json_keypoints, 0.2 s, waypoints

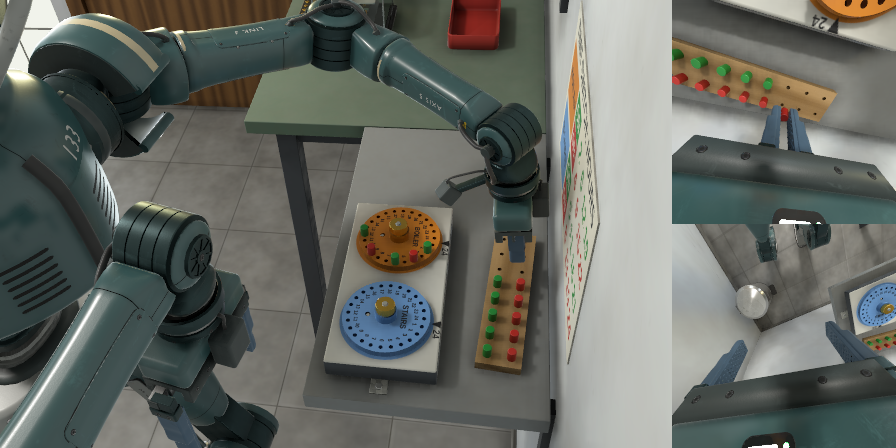R 344 -92 247, 0 0 -100, 0 100 0, 110. L 560 334 61, 12 3 -99, -19 98 0, 11. Base. Camera 653 -404 885, -31 62 -72, 93 36 -9
{"right": {"points": [344.1, -92.1, 366.8, 344.1, -157.1, 246.8, 344.1, -27.1, 246.8]}, "left": {"points": [546.2, 330.7, 180.5, 557.5, 348.9, 61.5, 563.3, 318.5, 61.4]}, "base": [0.0, 0.0, 0.000]}

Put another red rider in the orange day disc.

{"right": {"points": [343.6, -92.2, 367.0, 343.7, -157.2, 247.0, 343.7, -27.2, 247.0]}, "left": {"points": [510.0, 335.0, 202.8, 521.4, 351.1, 83.6, 526.5, 324.7, 83.6]}, "base": [-0.1, 0.0, 0.000]}
